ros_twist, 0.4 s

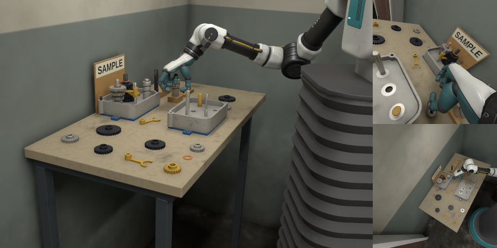R 498 -352 863, -3 18 -98, 98 18 0, 18, tips 17 24 107, 17 70 108, 6 44 74, -10 40 66, -22 39 60. Base. Camera 461 963 1261, 0 -93 -36, -100 -1 4

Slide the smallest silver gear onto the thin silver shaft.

twist: {linear: {x: -0.046, y: -0.043, z: -0.009}, angular: {x: 0.00, y: 0.00, z: -0.62}}
gripper: {position: 0.018}
thumb: {thumb_x: 0.000, thumb_y: 0.000, thumb_z: 0.000}
index: {index_x: 0.000, index_y: 0.000, index_z: 0.000}
middle: {middle_x: 0.000, middle_y: 0.000, middle_z: 0.000}
ring: {ring_x: 0.000, ring_y: 0.000, ring_z: 0.000}
little: {little_x: 0.000, little_y: 0.000, little_z: 0.000}
cmd_vel: {linear: {x: 0.000, y: 0.000}, angular: {z: 0.000}}
